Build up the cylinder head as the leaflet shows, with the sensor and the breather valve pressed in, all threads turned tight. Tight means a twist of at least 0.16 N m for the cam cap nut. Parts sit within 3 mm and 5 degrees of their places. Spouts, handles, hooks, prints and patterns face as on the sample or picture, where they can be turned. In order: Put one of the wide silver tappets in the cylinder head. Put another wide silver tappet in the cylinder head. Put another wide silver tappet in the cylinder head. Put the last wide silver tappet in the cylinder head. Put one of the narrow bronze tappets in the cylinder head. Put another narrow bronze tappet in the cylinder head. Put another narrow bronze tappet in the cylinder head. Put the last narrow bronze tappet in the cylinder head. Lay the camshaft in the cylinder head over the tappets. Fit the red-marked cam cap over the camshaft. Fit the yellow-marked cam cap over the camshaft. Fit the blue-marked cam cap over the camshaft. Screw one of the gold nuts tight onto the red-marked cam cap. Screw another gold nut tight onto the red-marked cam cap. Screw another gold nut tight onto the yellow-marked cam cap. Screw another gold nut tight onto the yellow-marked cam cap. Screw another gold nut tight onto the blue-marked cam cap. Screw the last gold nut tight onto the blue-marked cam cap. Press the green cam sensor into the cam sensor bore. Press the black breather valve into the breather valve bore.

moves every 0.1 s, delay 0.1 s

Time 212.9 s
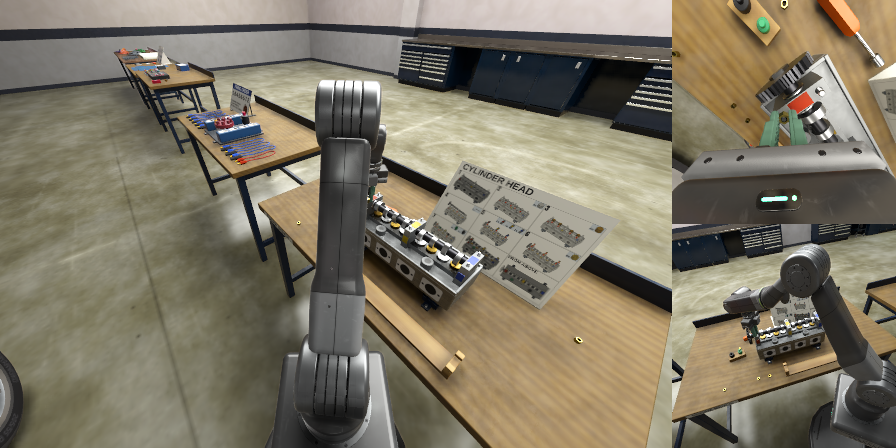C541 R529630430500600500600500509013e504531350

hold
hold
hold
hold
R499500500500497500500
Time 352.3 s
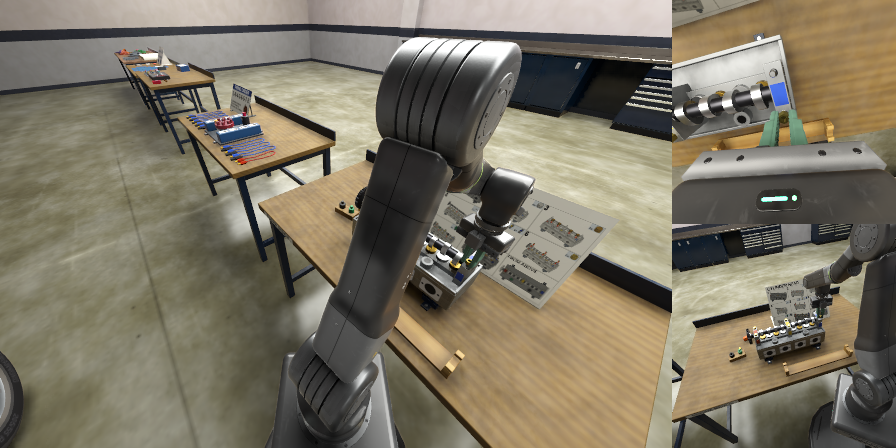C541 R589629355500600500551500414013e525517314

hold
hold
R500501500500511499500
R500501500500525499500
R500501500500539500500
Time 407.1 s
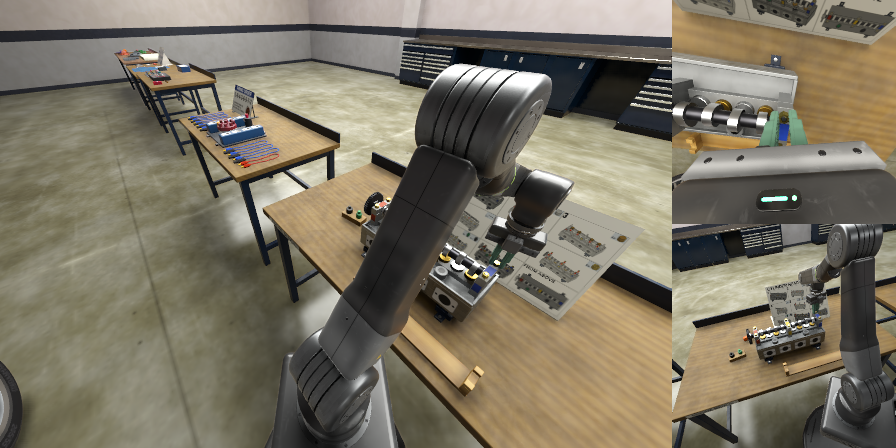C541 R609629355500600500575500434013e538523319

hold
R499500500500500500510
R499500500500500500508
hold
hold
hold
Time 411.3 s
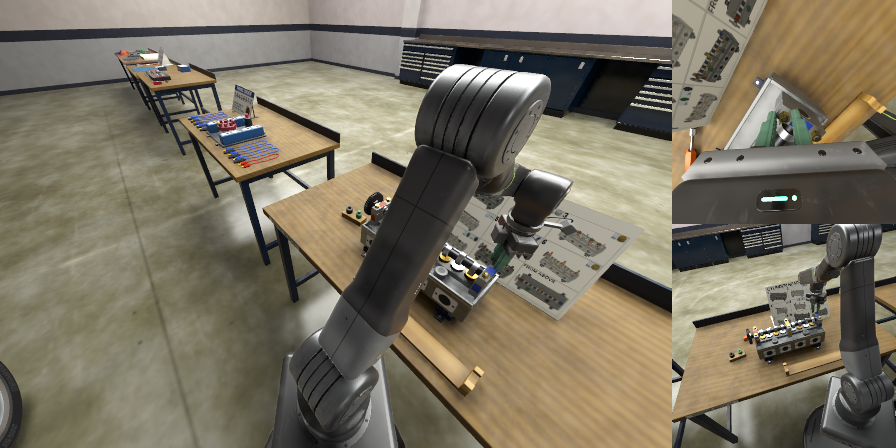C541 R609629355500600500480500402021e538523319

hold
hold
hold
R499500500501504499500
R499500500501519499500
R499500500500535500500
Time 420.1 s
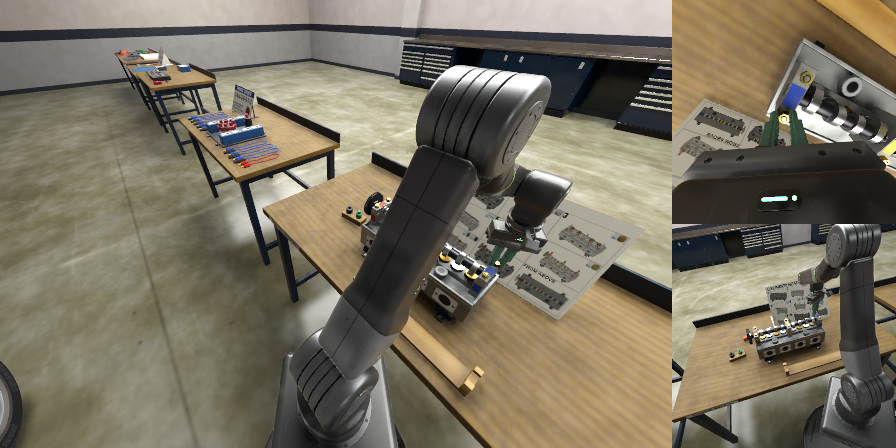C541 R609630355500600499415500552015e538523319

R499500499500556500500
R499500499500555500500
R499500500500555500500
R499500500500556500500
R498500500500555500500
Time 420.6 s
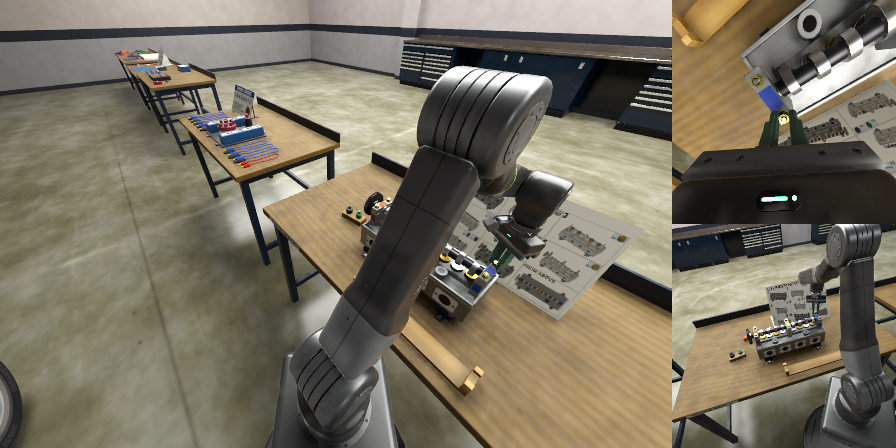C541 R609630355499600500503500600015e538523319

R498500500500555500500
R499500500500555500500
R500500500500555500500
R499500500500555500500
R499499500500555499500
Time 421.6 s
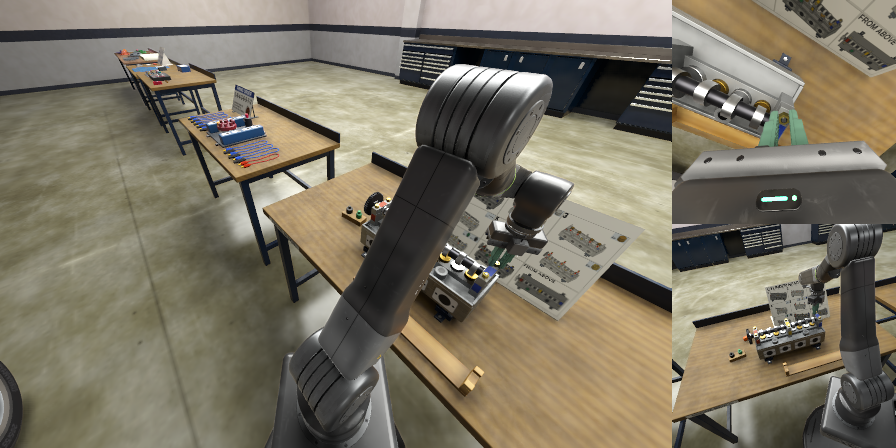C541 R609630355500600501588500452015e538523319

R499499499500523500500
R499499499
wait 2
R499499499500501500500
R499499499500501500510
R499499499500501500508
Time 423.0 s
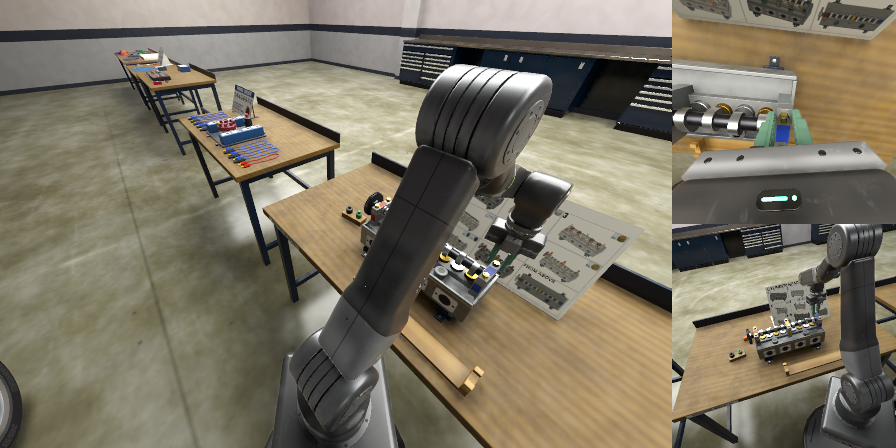C541 R609630355501600501576500435023e538523319

R493476506500497500500
R483474518500494500500
R473478532500491500500
R467485540500489500500
R465491541500487500500
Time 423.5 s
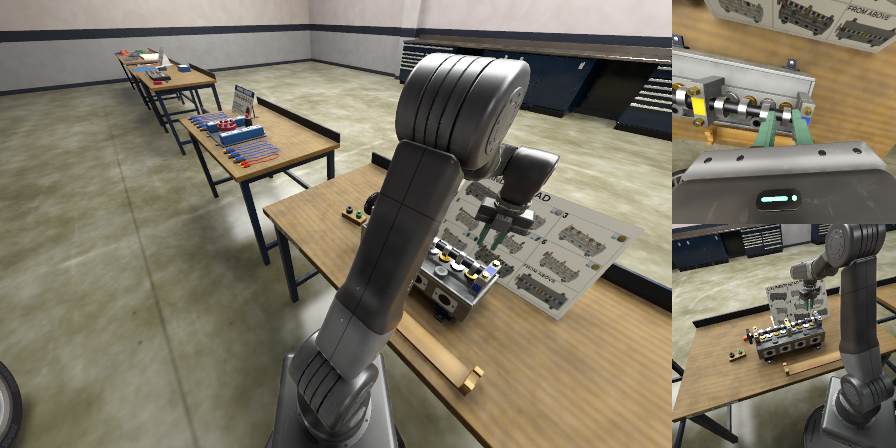C541 R599619368501600501584500445023e529520320

R465495541500485500500
R465496541500485500500
R465497542500484500500
R465498541500483501503
R465498541500482501500
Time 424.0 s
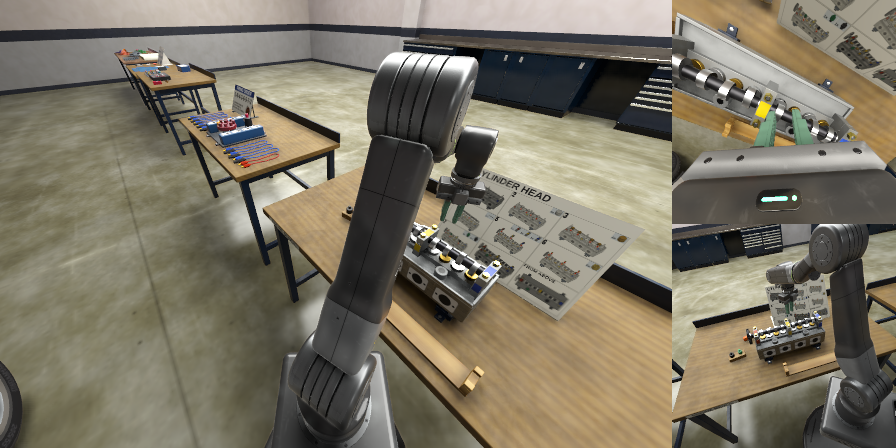C541 R580617391500600500596500473023e523521328

R465498541501482500500
R466498540501482500500
R467498539500482500500
R467498538500482500500
R467498538501482501500
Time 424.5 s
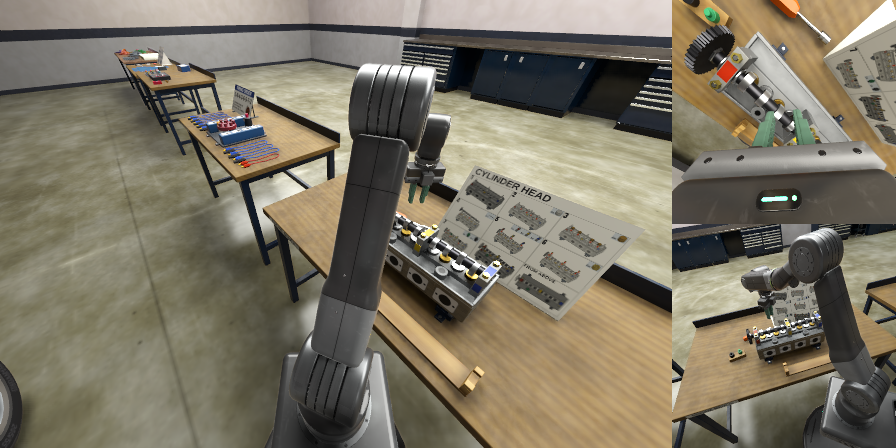C541 R562616414501600500600499508026e517526339

R467497538501482501500
R467498539501482500500
R467499539500481500500
R467500539500482500500
R466504540501482500500
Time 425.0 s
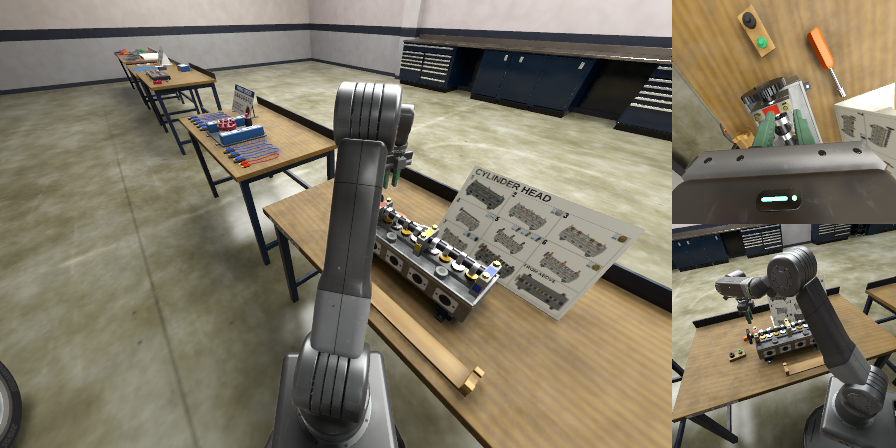C541 R544616437500600500591500542026e511534353

R466510539501482500500
R469521536500483500500
R473531532500485500500
R479540525501486501500
R486545517501486501500
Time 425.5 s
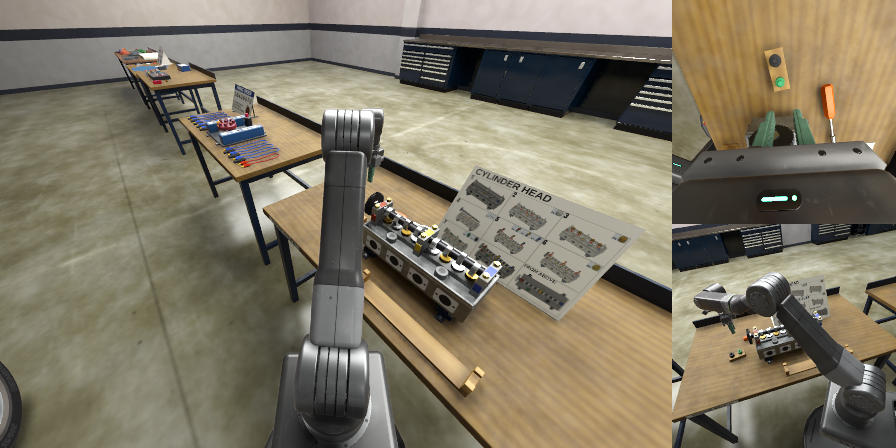C541 R528630456500600500573500568026e505548369

R492549509500487500500
R495549504500489500500
R498541501501493500500
R500529499501495500500
R500514499
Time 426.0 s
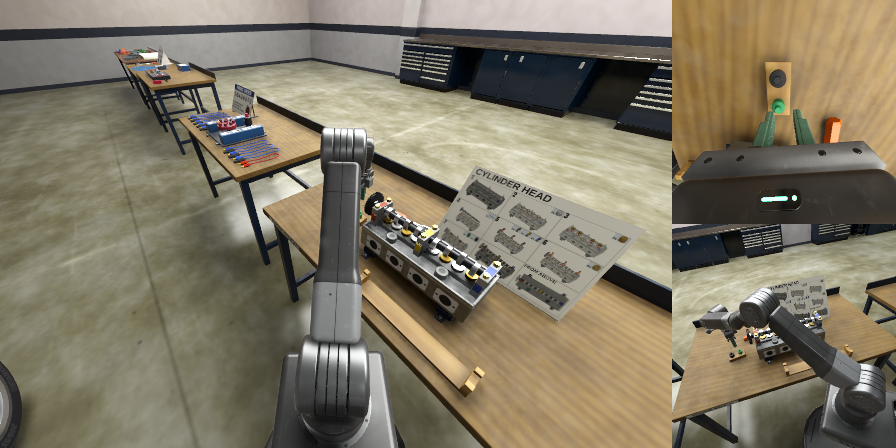C541 R526654459500600500559500580026e504558376

hold
R500499499
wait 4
R501499498
hold
hold
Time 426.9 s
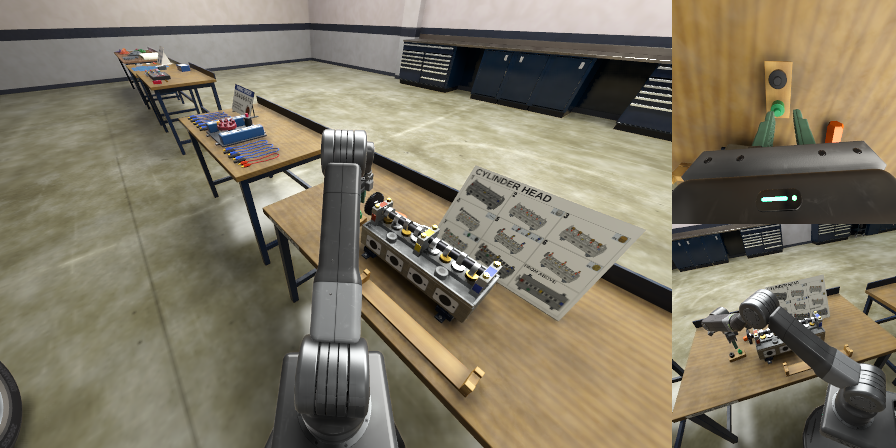C541 R526655459500600500559500581026e504559376

hold
R499498497500496500500
R499497495500492500500
R500497493500488500500
R500498492500486500500
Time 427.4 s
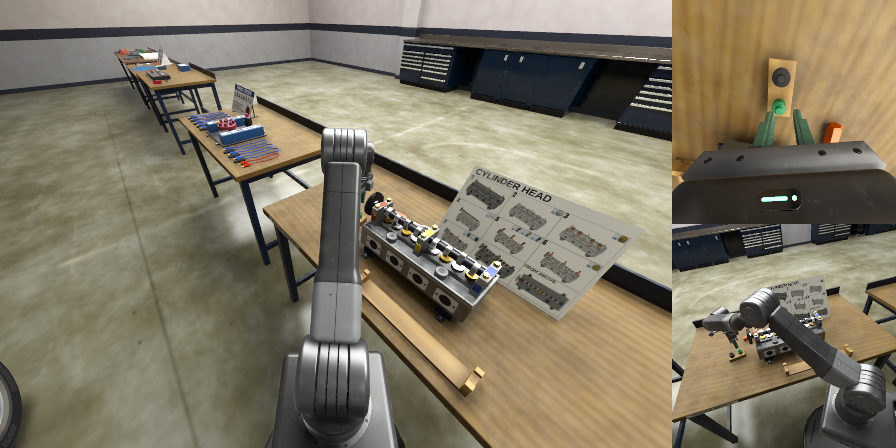C541 R526654457500600500550500587026e504557375

R500500493500487500500
R500501494500490500500
R500501496500495500500
hold
hold
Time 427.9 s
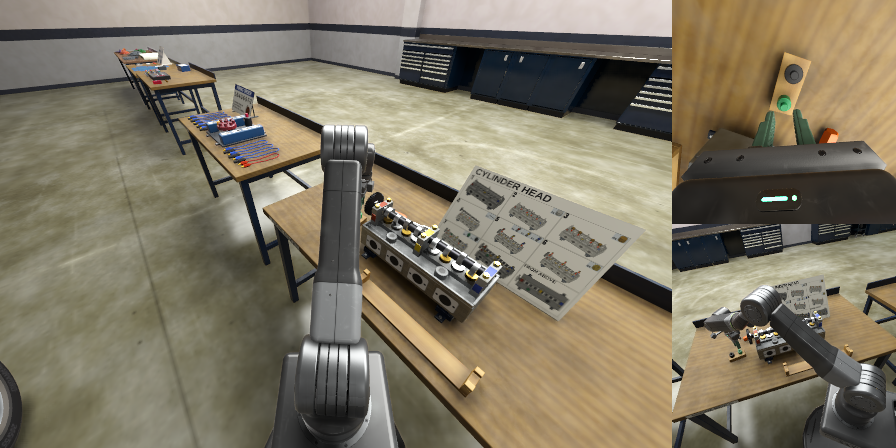C541 R526655455500600500536500593026e504555374

R499510499
R499520499
R499522499
R500517499
R500509499
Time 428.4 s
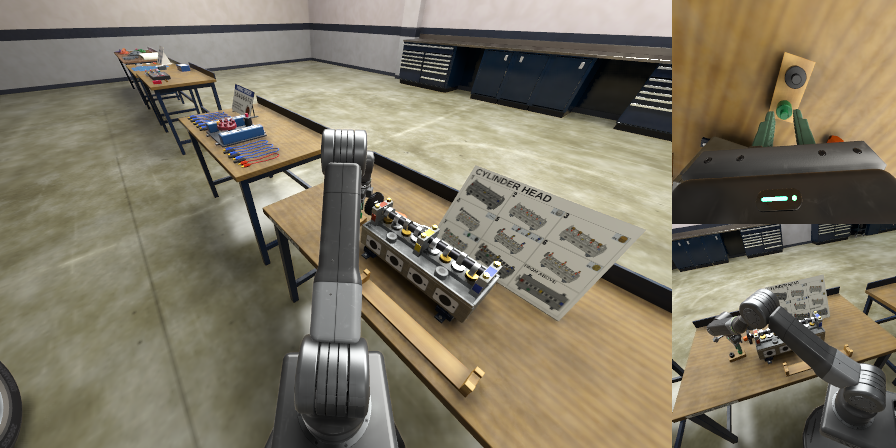C541 R526663455500600500536500593026e504559376

R500503499
hold
R499499499500500500474
hold
hold
hold
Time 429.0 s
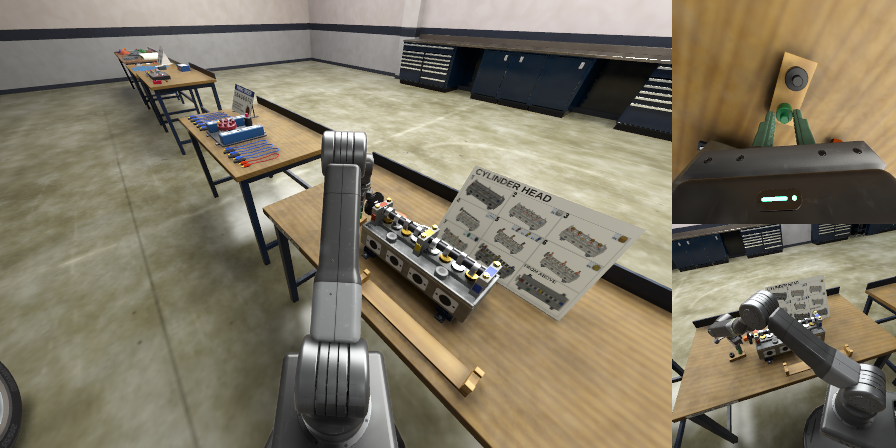C541 R526664455500600500536500593012e504560377

hold
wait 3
R500488499
R500475499
R500462499501497500500
R500454498500493500500
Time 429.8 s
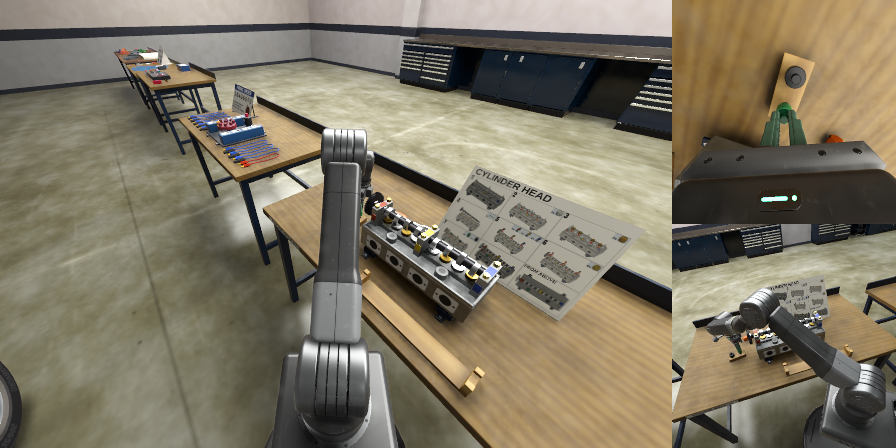C541 R526657455500600500536500593012e504555374

R501449497500491500500
R501448496500490500500
R502449492500488500500
R504450488500486500500
R507452483499485500500
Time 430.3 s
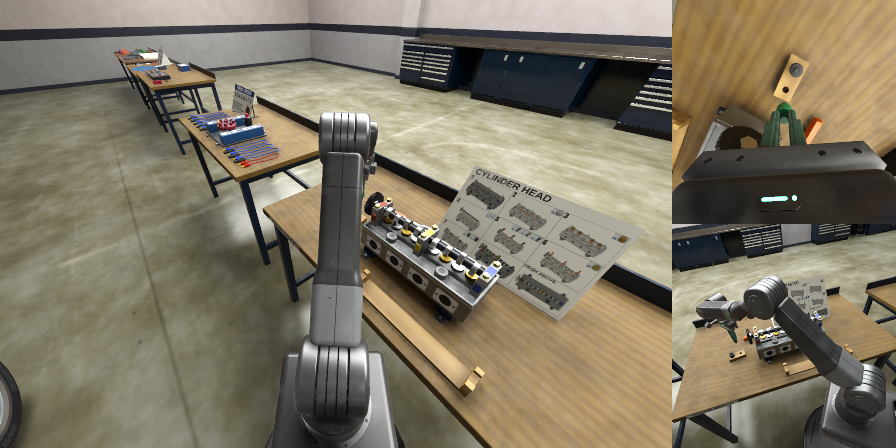C541 R527629452500600501517500599012e504544364

R509455477499485500500
R511461470500485500500
R513468463500484500500
R516475458500483500500
R517482455500484500500
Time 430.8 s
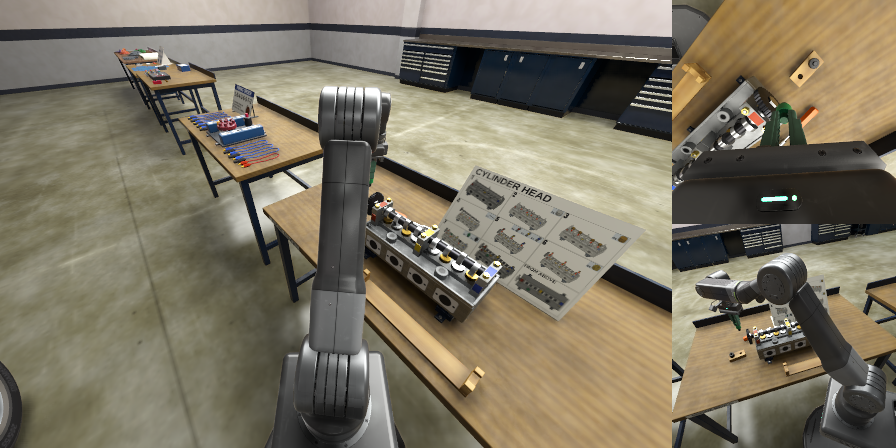C541 R533608437499600500486500599012e506529348

R518490453499484500500
R518497453499484499500
R518505454500485499500
R517513455500486500500
R515525461499486500500
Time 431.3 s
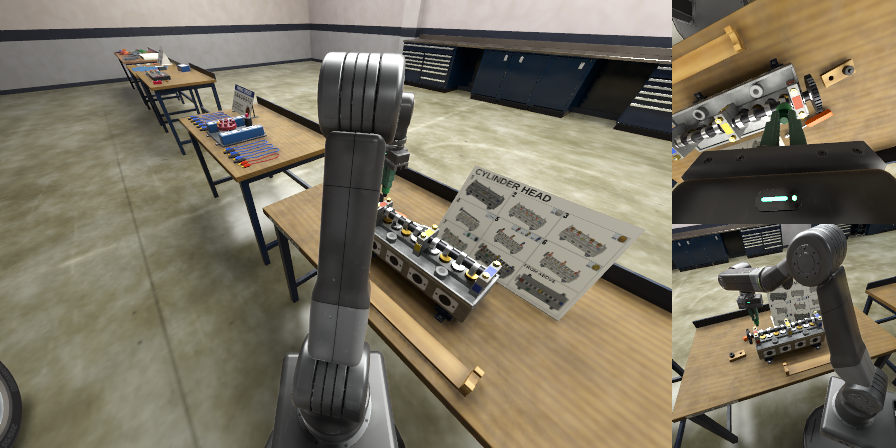C541 R543607412500600500457500590012e508519329

R512535469499487500500
R508542479500489500500
R504543487500491500500
R501536494500494499500
R500526497500497499500
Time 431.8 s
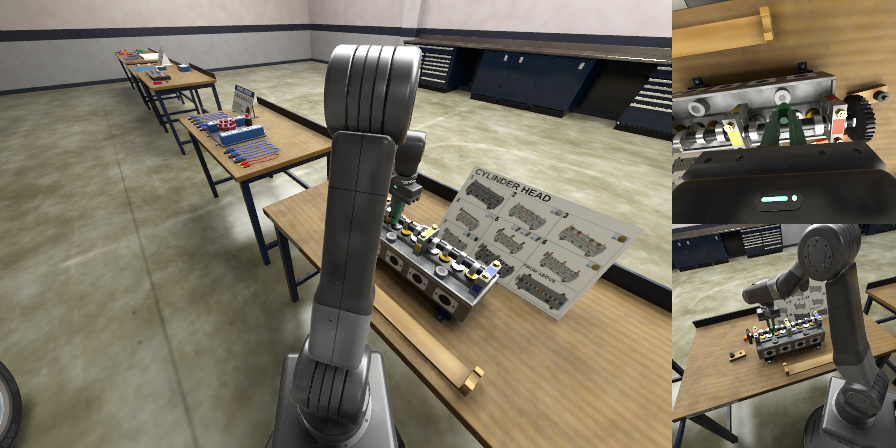C541 R548627399499600499439500579012e511520331

R500513498500498500500
R500503499
hold
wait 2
R499500500
R500502500
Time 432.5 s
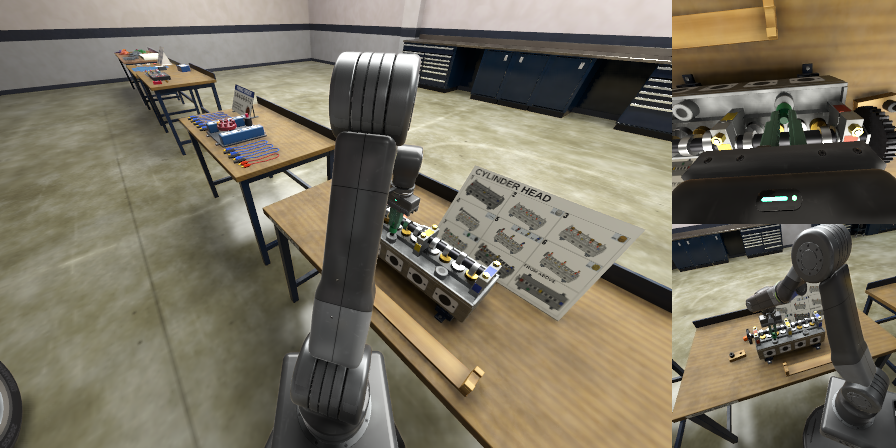C541 R548633399500600499437500578012e511521333

R500503499
R499504499
R499505499
R500505499
R500506499
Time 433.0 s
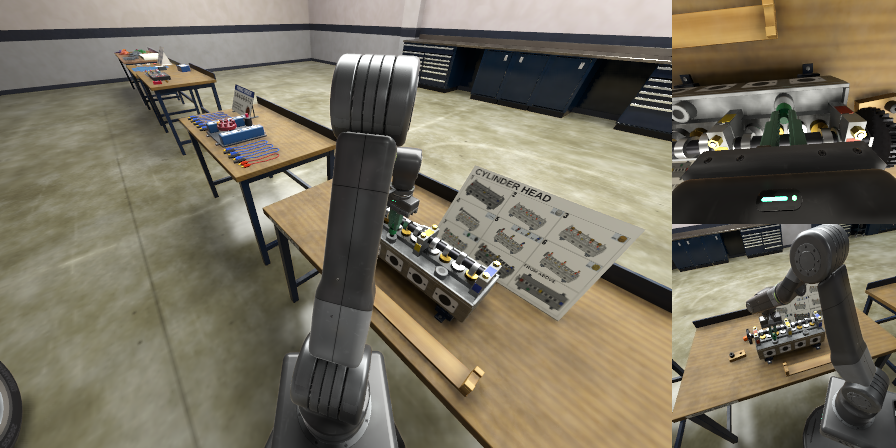C541 R548635399500600499437500578012e512522334

R499505499
R499504499
R499504499
R500505499
R500504499
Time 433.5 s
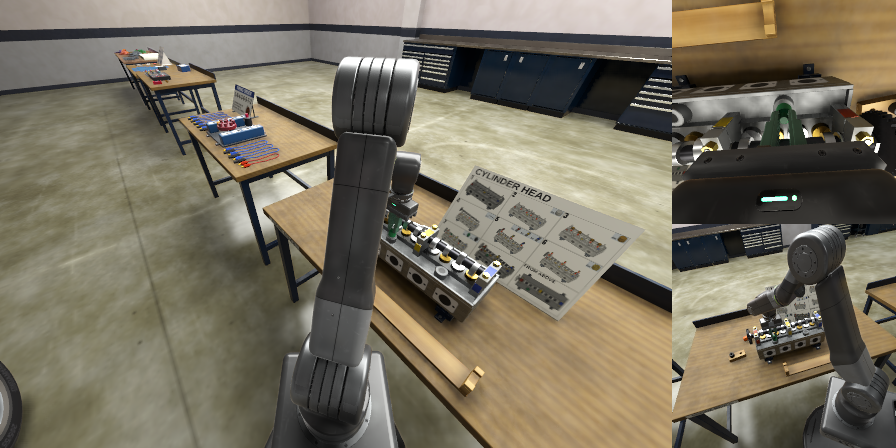C541 R548638399500600499437500578012e512522336

hold
hold
R499505499
R499508499
R499510499
R499512499
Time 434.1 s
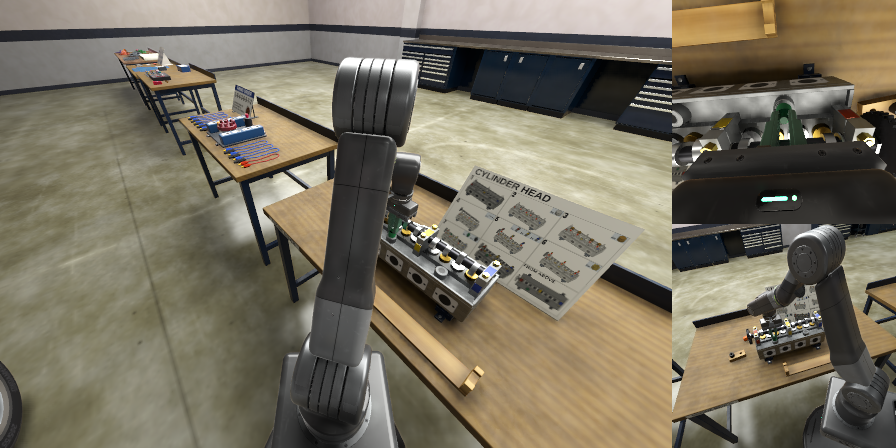C541 R548638399500600500437500578012e512523336

R499514499
R499517499
R499519499
R499521499
R499524499
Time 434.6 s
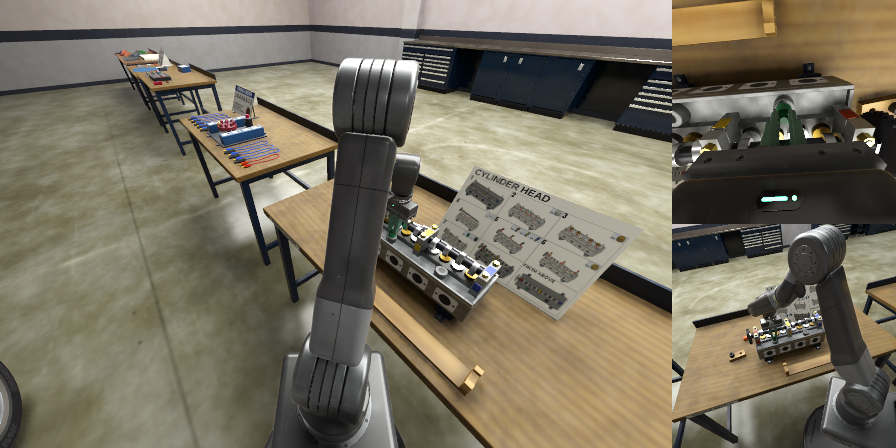C541 R548638400500600500437500578012e513523337

R500501500
R501501502500500500500
hold
hold
hold
hold
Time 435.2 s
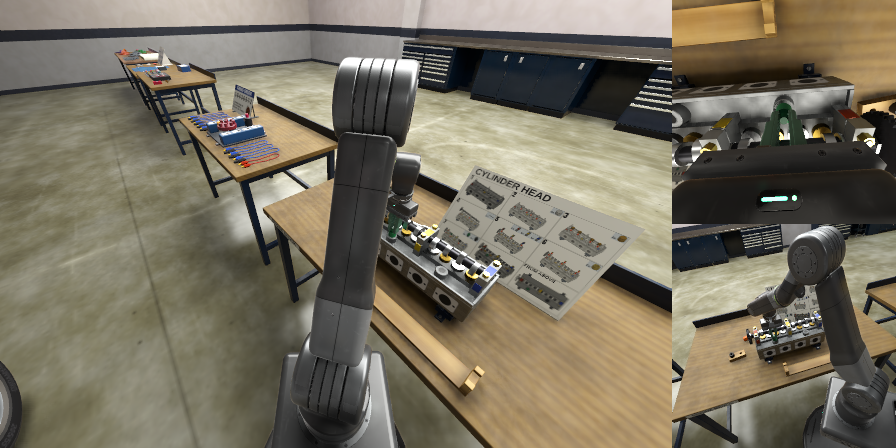C541 R548638399500600500437500578012e512523336

R501500502
hold
R501499502
R501498502
hold
hold
R500500500500500500500
hold
hold
hold
R500499499
hold
hold
hold
R500499499500500500512
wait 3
R499500499
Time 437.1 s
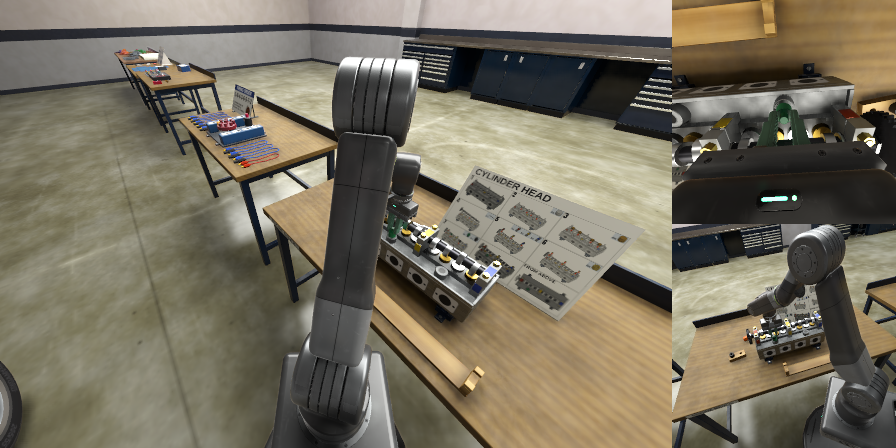C541 R548638399500600500437500578024e512522335

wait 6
R498500499
hold
hold
R499498499
R499486501501500500500
R499472504
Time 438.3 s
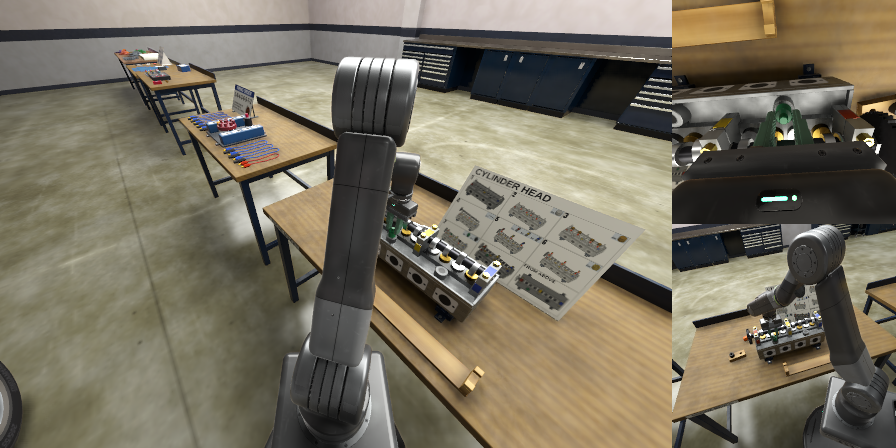C541 R548636399500600500437500578024e512522334

R495463512
R489460522
R482467533
R479477541
R477487546
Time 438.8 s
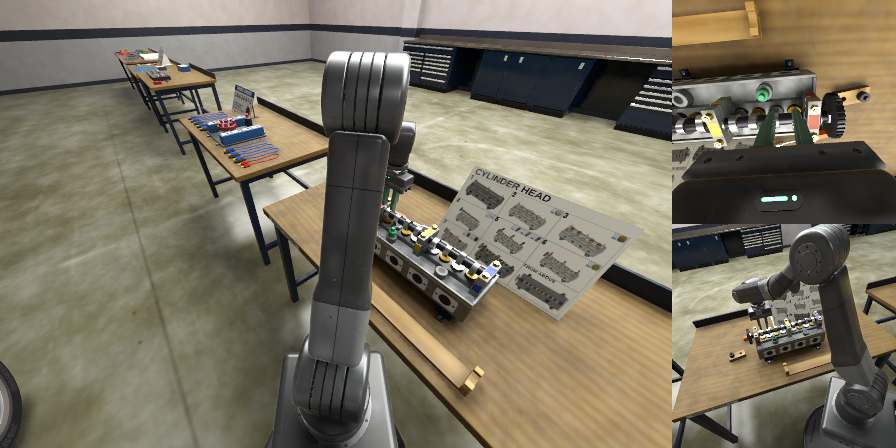C541 R541618414500600500437500578024e508522336

R476493547
R475499547
R476504546
R477510545
R477515544
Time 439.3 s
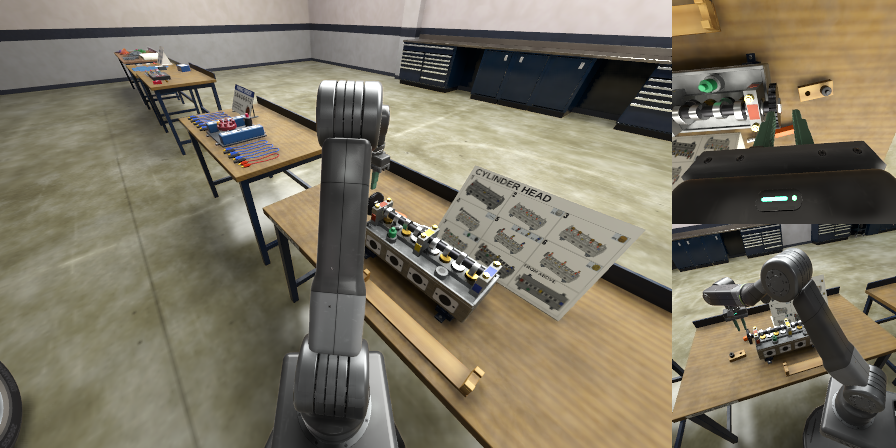C541 R528619440500600500437500578024e504534355

R478522542
R480527539
R483535534
R486541528
R490546519
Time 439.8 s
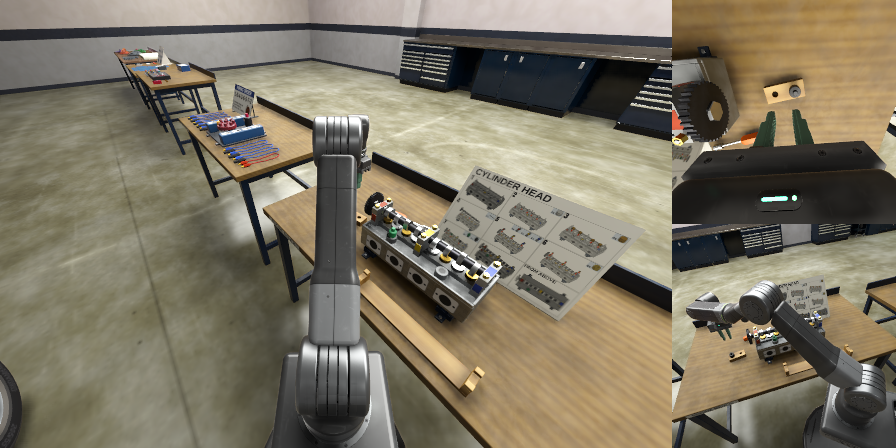C541 R518636461500600500437500578024e500554373

R493546512
R497538506
R499528502
R500514499
R500504499
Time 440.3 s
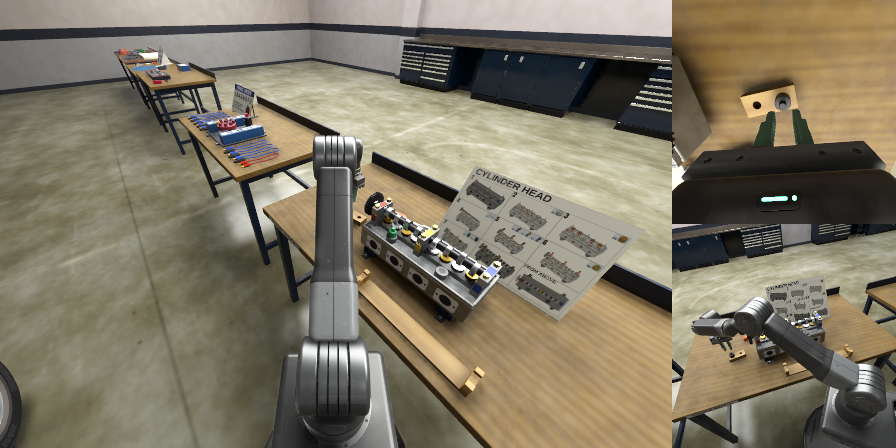C541 R516655465500600500437500578024e499563379

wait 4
R501498499
hold
hold
hold
R499510498
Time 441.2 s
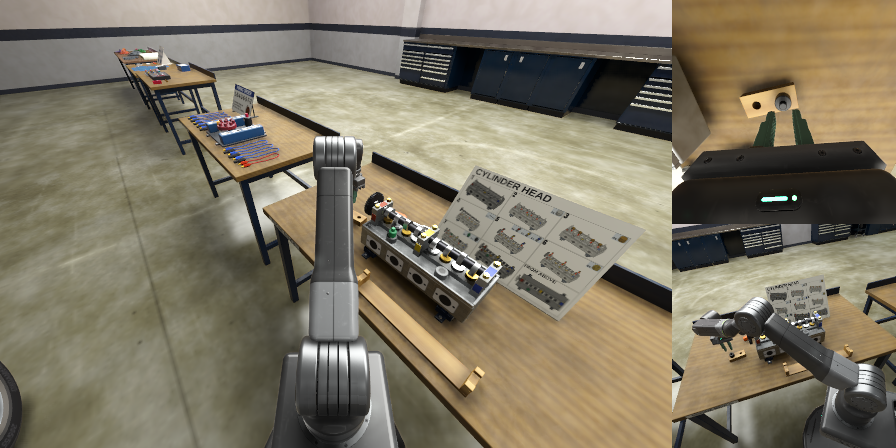C541 R517655465500600500437500578024e499563379

R499520497
R499522498
R499517499
R500509499
hold
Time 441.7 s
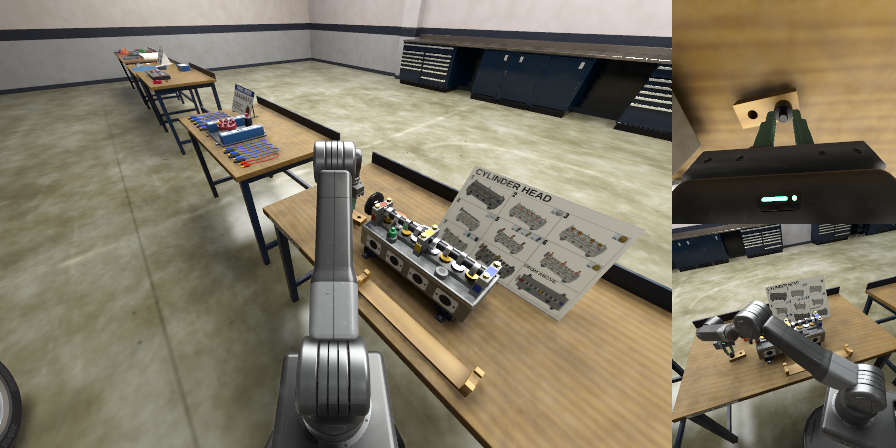C541 R516664464500600500437500578024e499567381

hold
R500499499500500500476
hold
hold
hold
hold
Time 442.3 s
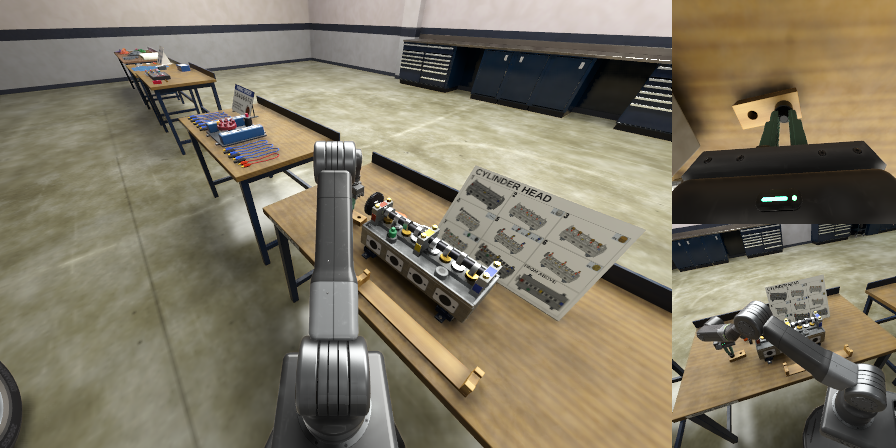C541 R516664464500600500437500578012e499567381

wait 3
R499487499
R500474499
R500460498
R501451498
R502446496
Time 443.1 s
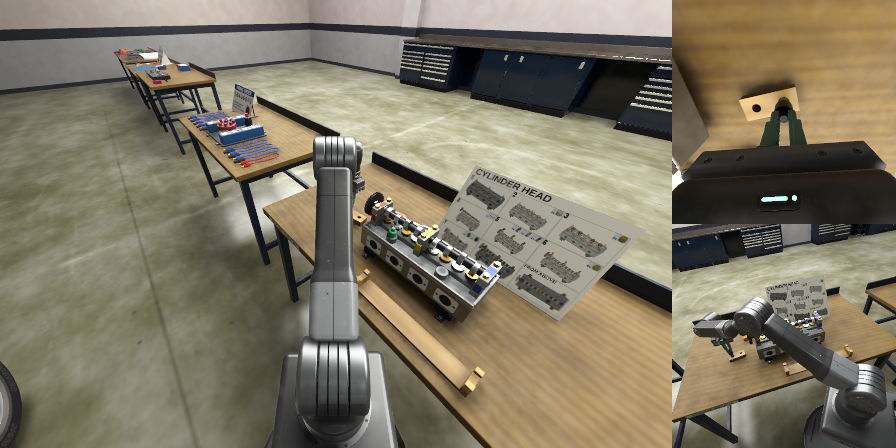C541 R516651464500600500437500578012e499560377

R504447492
R507449487
R510451481
R515455475
R518460469
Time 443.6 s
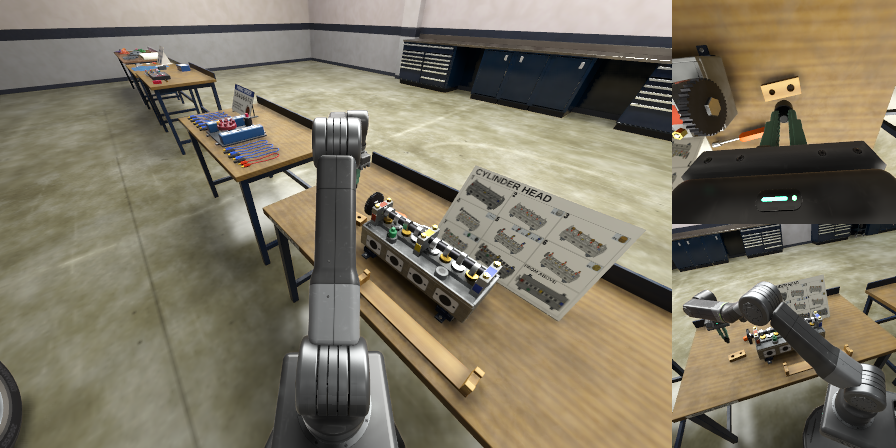C541 R520623458500600501437500578012e501546366

R522467464
R524473460
R525479457
R526483456
R527486455
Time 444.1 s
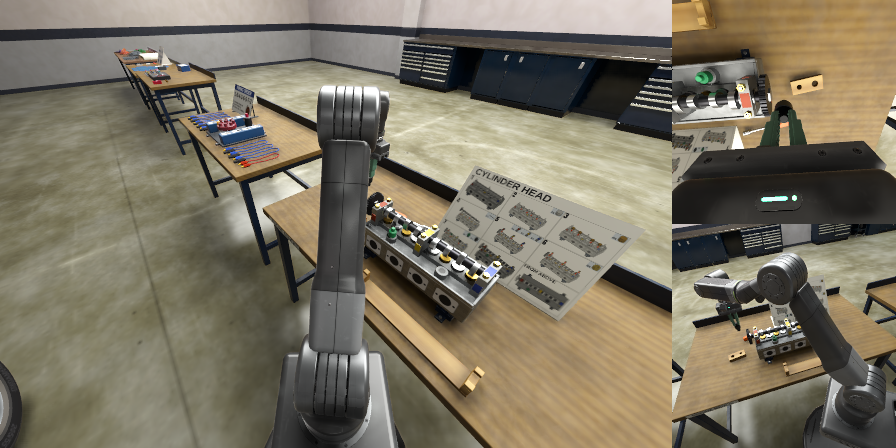C541 R533608437500600501437499578012e506529347

R527488455
R526490455
R527493454
R527495454
R527496454
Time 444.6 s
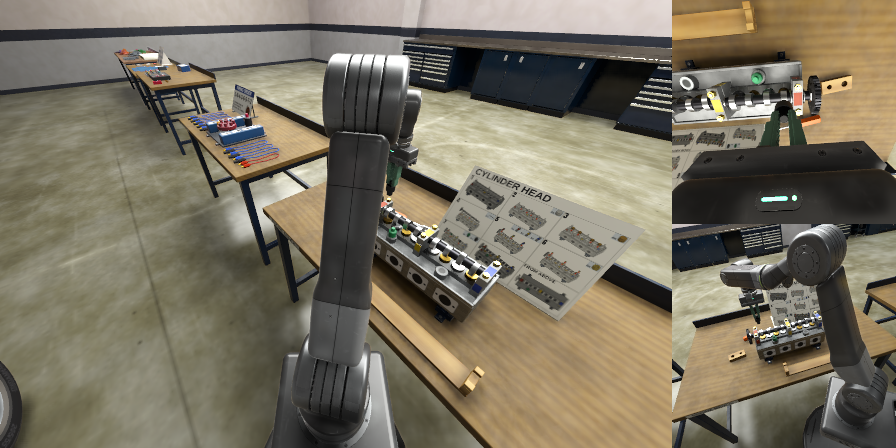C541 R548603412500600501437499578012e510519329

R527499454
R527501454
R527503454
R527506454
R527511455
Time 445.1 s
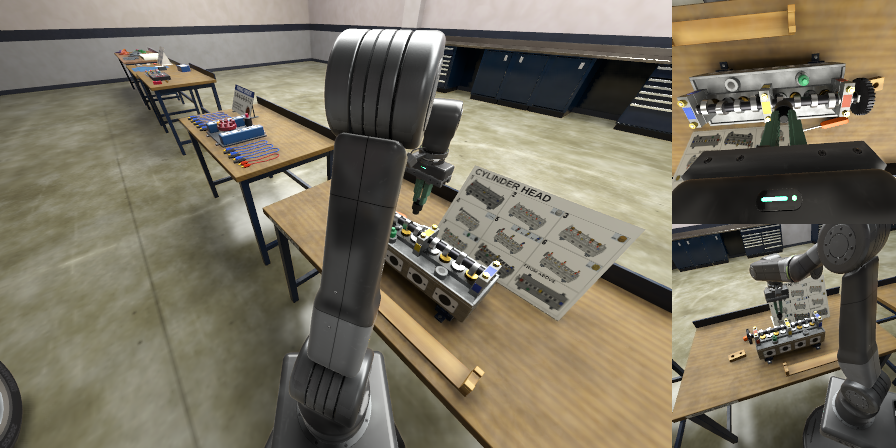C541 R563604387500600501437499578012e512514315

R526516457
R523523461
R520531465
R516539473
R511542481
